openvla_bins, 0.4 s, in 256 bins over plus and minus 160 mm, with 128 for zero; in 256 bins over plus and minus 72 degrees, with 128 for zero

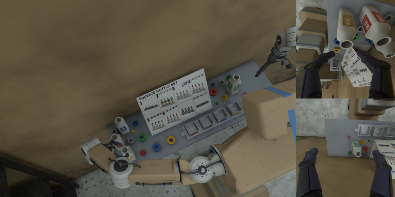R 616 -150 1273, 13 44 89, -91 41 -7, 126, tips 0 -74 146, 0 74 147. L -134 272 1342, 50 8 86, -61 -68 41, 51, tips 0 35 146, 0 -33 146. Base. Camera 2286, -13 -44 -89

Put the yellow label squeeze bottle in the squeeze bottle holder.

128 128 128 128 128 128 255 128 128 128 128 128 128 127 131 131 127 128 127 91 128 127 128 128 128 128 128 128 128
